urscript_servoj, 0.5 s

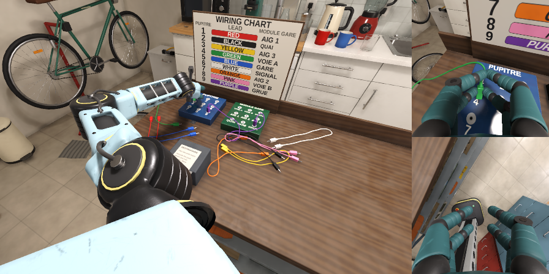R joints 116 72 -100 119 -75 99 -29, 396 -285 195, 0 0 -100, -23 -97 0, 25, tips 19 -20 131, 19 20 131, -19 20 131, -19 -20 131. L joints 114 114 -121 84 -138 38 -38, 349 802 80, 45 67 -60, 83 -55 0, 0, tips 19 14 129, 19 4 127, -19 -11 130, -19 10 131. Torso joints 676. Base. Head 66 44. Camera 84 76 531, 29 66 -69, 92 -40 0
servoj([2.0283, 1.2527, -1.7402, 2.0747, -1.3175, 1.7334, -0.5098]) # right
rq_move(199) # right
set_thumb([0.019, -0.020, 0.131]) # right
set_index([0.019, 0.020, 0.131]) # right
set_middle([-0.019, 0.020, 0.131]) # right
set_ring([-0.019, -0.020, 0.131]) # right
servoj([1.9897, 1.9899, -2.1032, 1.4676, -2.4157, 0.6672, -0.6631]) # left
rq_move(255) # left
set_thumb([0.019, 0.014, 0.129]) # left
set_index([0.019, 0.004, 0.127]) # left
set_middle([-0.019, -0.011, 0.130]) # left
set_ring([-0.019, 0.010, 0.131]) # left
set_torso([0.676])
set_base([0.000, 0.000, 0.0000])
set_head([1.1561, 0.7596])

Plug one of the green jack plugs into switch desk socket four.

servoj([2.0288, 1.2495, -1.7397, 2.0736, -1.3164, 1.7338, -0.5077]) # right
set_thumb([0.019, -0.021, 0.131]) # right
set_index([0.019, 0.021, 0.130]) # right
set_middle([-0.019, 0.021, 0.131]) # right
set_ring([-0.019, -0.021, 0.131]) # right
servoj([1.9885, 1.9848, -2.1206, 1.4537, -2.4146, 0.6511, -0.6550]) # left
set_thumb([0.019, -0.004, 0.120]) # left
set_index([0.019, 0.030, 0.106]) # left
set_middle([-0.019, 0.022, 0.108]) # left
set_ring([-0.019, -0.024, 0.107]) # left
set_base([0.000, 0.000, -0.0002])
set_head([1.1540, 0.7599])
